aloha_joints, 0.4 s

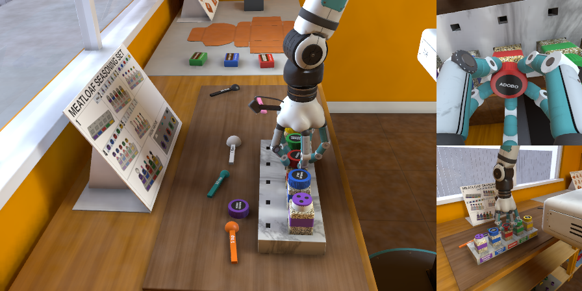R joints -16 31 126 -1 23 169, 455 112 119, 0 -1 -100, -89 -46 0, 40, tips 0 -29 147, 27 -8 146, 14 24 145, -14 24 146, -27 -7 146. Torso joints 756. Base. Camera 539 927 660, 10 -84 -53, -100 -9 -4
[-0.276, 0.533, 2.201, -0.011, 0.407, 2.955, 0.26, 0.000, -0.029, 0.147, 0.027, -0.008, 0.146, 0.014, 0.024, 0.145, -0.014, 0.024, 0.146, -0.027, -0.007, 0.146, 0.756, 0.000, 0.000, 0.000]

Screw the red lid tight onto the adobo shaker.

[-0.276, 0.533, 2.200, -0.014, 0.407, 2.970, 0.28, 0.000, -0.031, 0.147, 0.030, -0.008, 0.146, 0.014, 0.025, 0.145, -0.014, 0.025, 0.146, -0.028, -0.007, 0.146, 0.756, 0.000, 0.000, 0.000]
